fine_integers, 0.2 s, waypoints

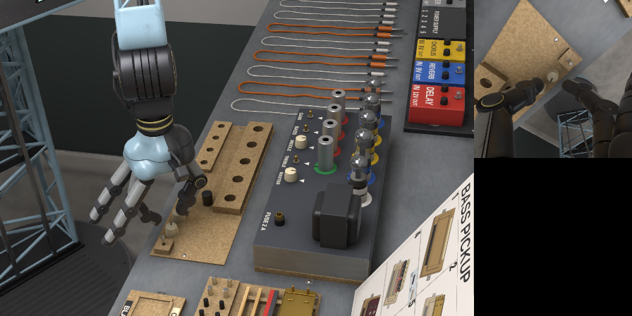R 677 35 48, 0 -1 -100, -29 -96 1, 27, tips 0 -26 176, 30 118 163, 0 24 178, -30 124 157. Camera 1507 -495 867, -62 52 -59, 68 73 -7
67695,3494,4764,30993,-4658,67,2709,0,-2621,17566,3034,11783,16293,0,2418,17780,-3035,12438,15708

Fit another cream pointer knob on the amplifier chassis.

67700,3487,4718,30988,-4629,67,2719,0,-2669,17579,3034,12447,15641,0,2366,17793,-3034,12403,15708
